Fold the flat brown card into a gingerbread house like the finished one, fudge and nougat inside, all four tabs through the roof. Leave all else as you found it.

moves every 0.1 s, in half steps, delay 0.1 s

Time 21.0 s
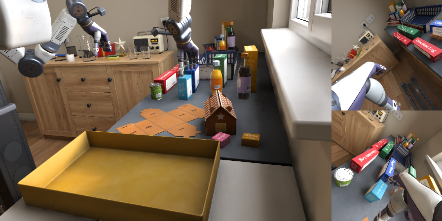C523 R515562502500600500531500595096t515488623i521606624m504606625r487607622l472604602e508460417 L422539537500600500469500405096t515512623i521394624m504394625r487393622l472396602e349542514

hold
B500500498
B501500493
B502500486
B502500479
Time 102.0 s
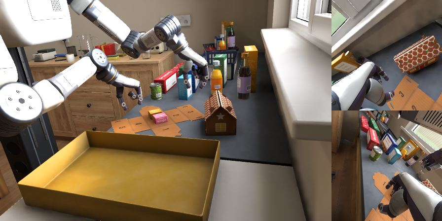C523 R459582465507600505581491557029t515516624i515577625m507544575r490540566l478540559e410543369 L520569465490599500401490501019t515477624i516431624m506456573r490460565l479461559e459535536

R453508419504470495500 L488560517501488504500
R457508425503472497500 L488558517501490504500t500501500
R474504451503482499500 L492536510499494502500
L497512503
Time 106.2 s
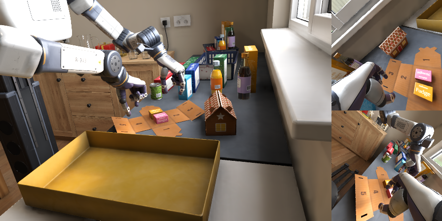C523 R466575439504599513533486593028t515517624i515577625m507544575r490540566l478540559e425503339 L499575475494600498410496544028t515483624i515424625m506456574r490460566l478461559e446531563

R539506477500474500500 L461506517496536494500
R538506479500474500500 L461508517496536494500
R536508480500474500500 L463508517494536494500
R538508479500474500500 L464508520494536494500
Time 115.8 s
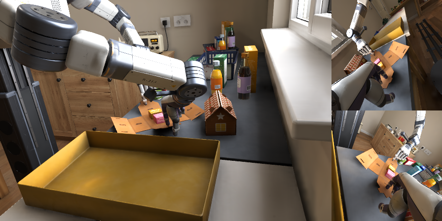C523 R496587422495599513465486593028t515517624i515577625m507544575r490540566l478540559e444509363 L469587489503599486482514597028t515483624i515424625m506456574r490460566l478461559e438504587

R477484524507502485500i500496500 L512482464497498509500
R477472518508504477500t500503500i500496500 L510470470498496512500
R475468517507504473500t500503500i500496500 L508466469499496515500
R475470519505504472500t500503500i500496500 L508468469501496515500
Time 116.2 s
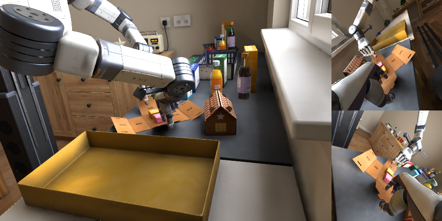C523 R492584427506598518465485593020t515522624i515572625m507544575r490540566l478540559e439509355 L471583482497599484480515597028t515483624i515424625m506456574r490460566l478461559e441508583

R478474522505504472500t500503500i500496500e473484462 L511472468503494516500e528510480
R480478523504502474500t500504500i500496500 L515476467503494516500
R482480523503502472500t500499500i500496500 L516480465503494518500
R481486525503502472500i500496500 L515484467503492518500
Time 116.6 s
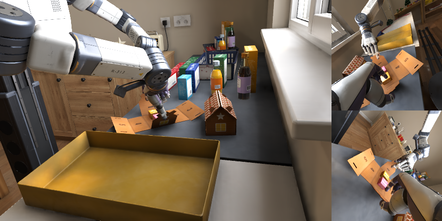C523 R488577431527594521465490593015t515525624i515567625m507544575r490540566l478540559e433506346 L473577475486598485474511596029t515484624i515424625m506456574r490460566l478461559e447510579

R484490524505502472500i500496500 L516488470503492516500t501499501
R486494523504502474500i500496500 L516492471503494516500
R487496521502502473500i500495500 L515494473501494515500
R490496518502500475500i500495500 L514496477502494513500t500499500
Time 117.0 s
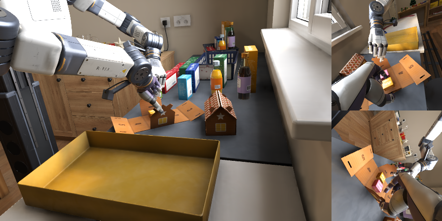C523 R486575436544587522465494593015t515523624i516563625m507544575r490540566l478540559e429505343 L476574469475596486469505595029t515484625i515424625m506456574r490460566l478461559e452514573

R491498514501500479500i500495500 L511500480503496511500
R492500510501500485500i501495500e497498497 L508500484501498509500t500499499
R496500505501500492500i501495500 L506500489
Ri501495500 L504500493
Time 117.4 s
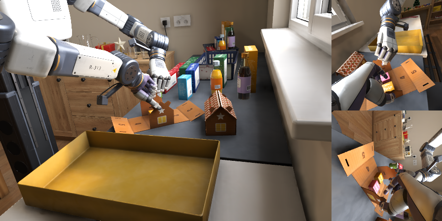C523 R484574440558578522465499594012t515523624i516557626m507544575r490540566l478540559e427505342 L478574465466593487465501594029t515484625i515424625m506456574r490460566l478461559e456517568

R500504500t500504500i500498499 L501500496
R500506500t501510498i501493496m500500498r500501498l501500499 L501500496
R500508500t501517496i502488494m500500497r500500497l501500497 L501500496t499499500
R500508500t502519495i503486493m500500497r500500497
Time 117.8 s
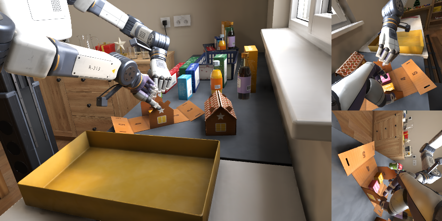C523 R484574440560576523465500594005t515526624i517550624m507544574r490540566l479540559e427505342 L479574463465593487465500594028t516483624i515424625m506456574r490460566l478461559e456517567

R500508500t501513496m500500497r500500497l501500498 L501500498
R498508499t502513496i502489495m500500497r500500497l500500498
Rt502513496i502488495m500500497r500500497l500500498
Ri502487495m500500497r500500497l500500498
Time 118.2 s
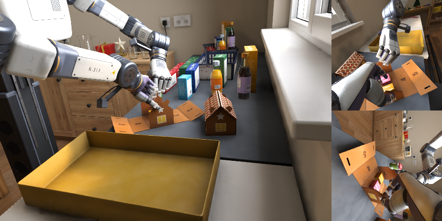C523 R484575440561576523465500594000t515534623i518546622m507544570r490540562l479540556e427506342 L479574463465593487465500594028t515483624i515424625m506456574r490460566l478461559e456517566

Rt502514496i502486494m500500497r500501497l500501498
Rt502515495m500500497l500501498
L499500502t500506500i500493501
Rt503516495m500500497r500501498l500501498 L497500509501504498500t500517500i500485501
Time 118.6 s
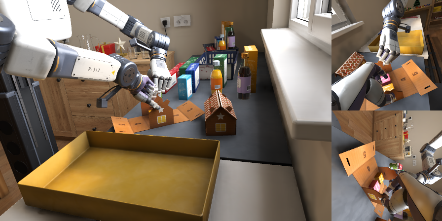C523 R484575440561576523465500594000t515533623i518544623m507544566r490541558l478541553e427506342 L479574463466593487465500594028t515483624i515424625m506456574r490460566l478461559e456517566

L496500520498510493500
L494504530498508487500t500509500
Rm500501499r499502499 L498510539497502484500t500502500
L505516542495500484500t500499500
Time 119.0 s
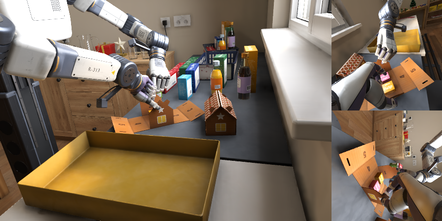C523 R484575440561576523465500594000t515533623i518544623m507544563r490541556l478542551e427506342 L478574465468594487469502595050t515498624i515410626m506456574r490460566l478461559e454516570

L512518540496498486500
L521518532498498487500
L533516528501500485500
L556504521506500489500
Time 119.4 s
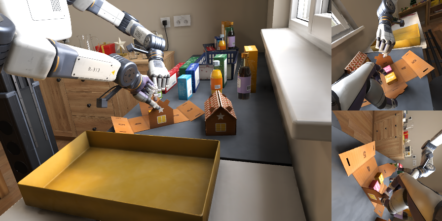C523 R484575440561576523465500594000t515533623i518544623m507545563r490543556l478542551e427506342 L480577475481597485469509595051t515498624i515409626m506456574r490460566l478461559e449512576

L578494513511500493500
L587498510513500494500
L587508510515500494500
L587514510515500494500
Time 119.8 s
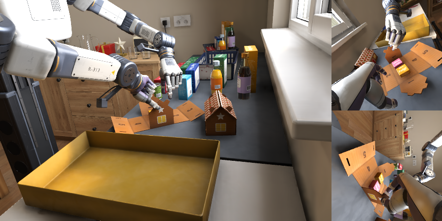C523 R484575440561576523465500594000t515533623i518544623m507545563r490543556l478542551e427506342 L496578479488599491470505595051t515498624i515409626m506456574r490460566l478461559e453512573

L587516510515500492500
L584520509515500492500
L573526507515500494500e535504459
L549540506513500494500e524506466
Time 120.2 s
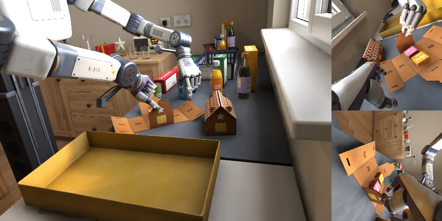C523 R484575440561576523465500594000t515533623i518544623m507545563r490543556l478542551e427506342 L514581481492600502470496595051t515498624i515409626m506456574r490460566l478461559e461515564

L523550501511500493500
L506536500508500496500
hold
hold
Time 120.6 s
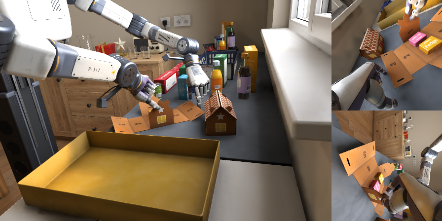C523 R484575440561576523465500594000t515533623i518544623m507545563r490543556l478542551e427506342 L521590482496599510470490595051t515498624i515409626m506456574r490460566l478461559e465517558

hold
R500514500t504516495i502486493 L492502497
R500516500 L483498494499498502500
R500516500 L480482496496498513500
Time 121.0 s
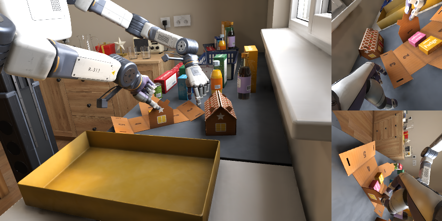C523 R484575440561576523465500594000t515533623i518544623m507545563r490543556l478542551e427506342 L520590482496599510470489595051t515498624i515409626m506456574r490460566l478461559e464517558

L481464494491500527500
R500516500 L480458491489500534500
R500516500 L476458490488500536500i501500500
L472460489489502534500
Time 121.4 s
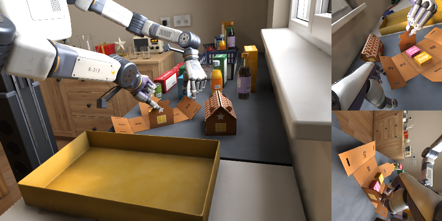C523 R484575440561576523465500594000t515533623i518544623m507545563r490543556l478542551e427506342 L515583480480598504470490595051t515498624i514408626m506456574r490460566l478461559e465515559

L472460489490502530500
L466462489494502519500
L462466487i501499499
L458474486
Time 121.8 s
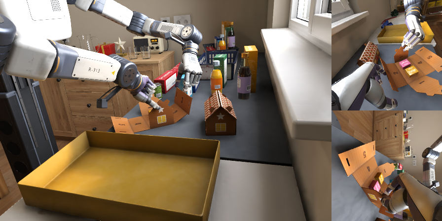C523 R484575440561576523465500594000t515533623i518544623m507545563r490543556l478542551e427506342 L506573477460592498473491596051t515498624i515409626m506456574r490460566l478461559e466514559

L458478486
L459484484
Rt505516495 L468496487
L500522500i501499501e501502498
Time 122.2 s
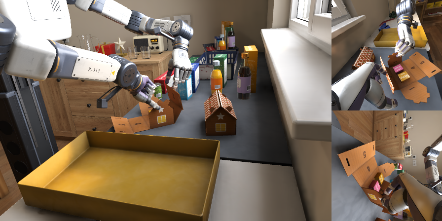C523 R484575440561576523465500594000t515533623i518544623m507545563r490543556l478542551e427506342 L497568474460592498473491596051t515498624i515408625m506456574r490460566l478461559e463513563

L532546511
L537556510
L518554504500498500500i500501500
L489534496493494496500
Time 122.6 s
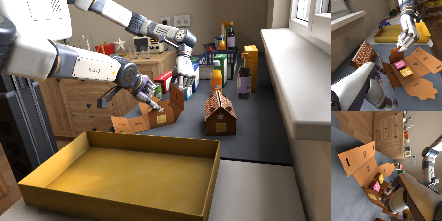C523 R484575440561576523465500594000t515533623i518544623m507545563r490543556l478542551e427506342 L501577476460592498473491596051t515498624i516407625m506456574r490460566l478461559e464515561

L462514494485488493500i500501500
L450498498480482489500
L450492505477478488500
Rt506516495 L460492514478480489500
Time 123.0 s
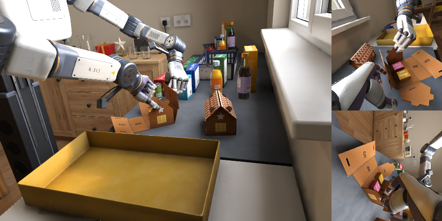C523 R484575440561576523465500594000t515533623i518544623m507545563r490543556l478542551e427506342 L493579475467593483463504593052t515498624i515407625m506456574r490460566l478461559e456517567

L474492521482484492500i501502500
L479494525482486492500
L481496525482486492500
L481498519482486492500i500502501
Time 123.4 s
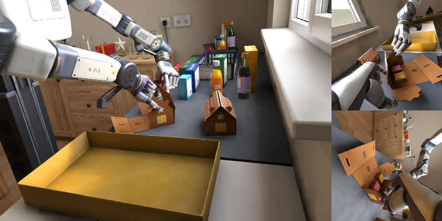C523 R484575440561576523465500594000t515532623i518544623m507545563r490543556l478542551e427506342 L488577479477591466452520586051t515498624i515408625m506456574r490460566l478461559e445514578

L484500511482486492500
L487500508482484492500
L489500507484486492500
L492500504491492495500
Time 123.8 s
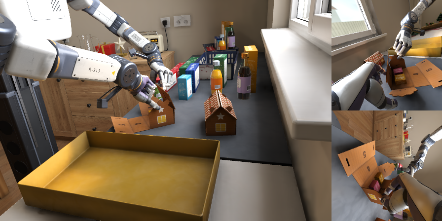C523 R484575440561576523465500594000t515532623i518544623m507545563r490543556l478542551e427506342 L484577481488587452445535576051t515498624i515409626m506456574r490460566l478461559e435513583

hold
hold
L503502499499500502500i500500499
hold
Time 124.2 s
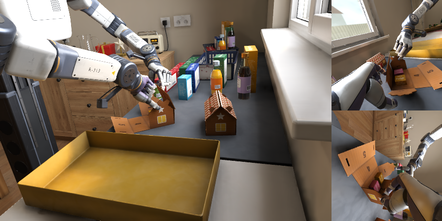C523 R484575440561576523465500594000t515532623i518544623m507545563r490543556l478542551e427506342 L484576481490586449443537574050t515498624i515409626m506456574r490460566l478461559e432514584

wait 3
L503502499i500499500
hold
Li501499501
hold
hold
Rt507517495
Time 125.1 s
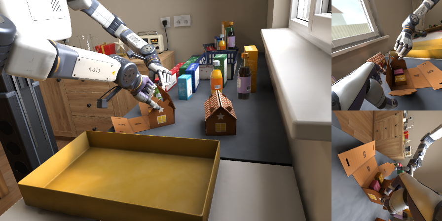C523 R484575440561576523465500594000t515532623i518544623m507545563r490543556l478542551e427506342 L484577481490585449443537573051t515498624i515408626m506456574r490460566l478461559e432514584

Li500501500
R498514499 L499502497
R497514501 L497502497
R497514503 L498502499i500500499
R497514503
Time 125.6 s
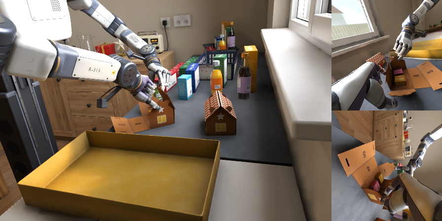C523 R484575441561576523465500594000t516532623i518544623m507545563r490543556l478542551e427506343 L483577481490585449443537573051t515498624i515408626m506456574r490460566l478461559e432514584

R497514503 L500502500
R497514503
R497514503
L501502498i500501501
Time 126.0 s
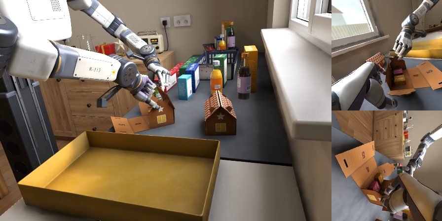C523 R483575442561576523465500594000t516533623i518544623m507545563r490543556l478542551e427507343 L483577481490585449443537573051t515498624i515408625m506456574r490460566l478461559e431514584

R499514496 L497504497
hold
Li501502500
hold
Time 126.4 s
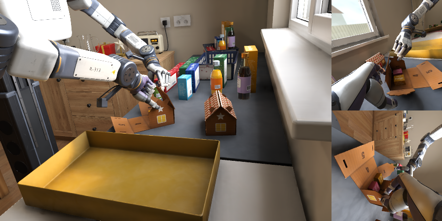C523 R483575442561576523465500594000t516533623i518544623m507545563r490543556l478542551e428507343 L483577480490585449443537573052t515498624i514407625m506456574r490460566l478461559e431514584

hold
Li501503501
Li502503501
hold
R500516494 L500500500
R501516490 L502496501
L503496499
L501500498i501502500
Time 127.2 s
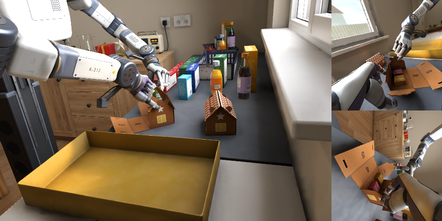C523 R484575441561576523465500594000t516533623i518544623m507545563r490543556l478542551e427507343 L482577481490585449443537573051t515498624i515408626m506456574r490460566l478461559e431514584

L499502497
R497516501 Li500501500
R497516503
R496516505 L502502501i499500500
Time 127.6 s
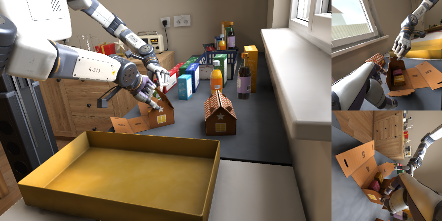C523 R484575441561576523465500594000t516533623i518544623m507545563r490543556l478542551e427507343 L482576480490585449443537573050t515498624i516410626m506456574r490460566l478461559e431514584

R496516505
R496516507
L500502500i500499500
R497514501 L498504499
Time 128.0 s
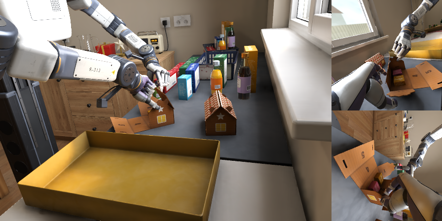C523 R483575442561576523465500594000t516532624i519543623m507545563r490543556l478542551e427507343 L482576480490585449443537573050t515498624i515410626m506456574r490460566l478461559e431514584

R499514497 L498504499i500499500
hold
hold
L501502498
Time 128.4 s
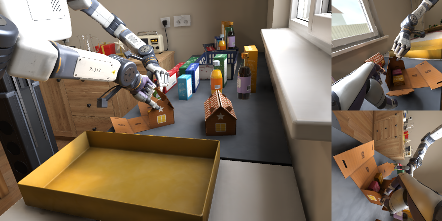C523 R483575442561576523465500594000t516532624i519543623m507545563r490543556l478542551e427507343 L481577480490585449443537573051t515498624i515408625m506456574r490460566l478461559e431514584

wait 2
L513498468e533502488
L522496440e559506473
L524498440i501500500e558506471
L518500458e542504476
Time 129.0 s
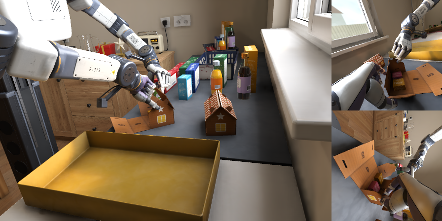C523 R483575442561576523465500594000t516532624i519543623m507545563r490543556l478542551e427507343 L483576476490585449443538573051t515498624i514408625m506456574r490460566l478461559e437515582

L511500472e526502483
L506502483e516502489
L501504490e508502494
L497506495t501500500e503502497
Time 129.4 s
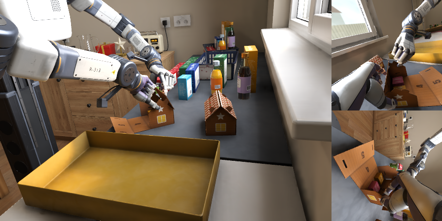C523 R483575442561576523465500594000t516532624i519543623m507545563r490543556l478542551e427507343 L486576467490585449443537573051t515498624i515408625m506456574r490460566l478461559e444515578

L497506497
L499504497
hold
Li501501500
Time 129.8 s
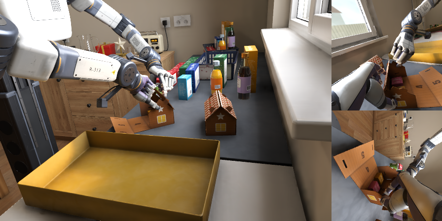C523 R483575442561576523465500594000t516532624i519543623m507545563r490543556l478542551e427507343 L485577466490585449443537573052t515499624i515408625m506456574r490460566l478461559e444515577

hold
hold
L501502498
L501502496
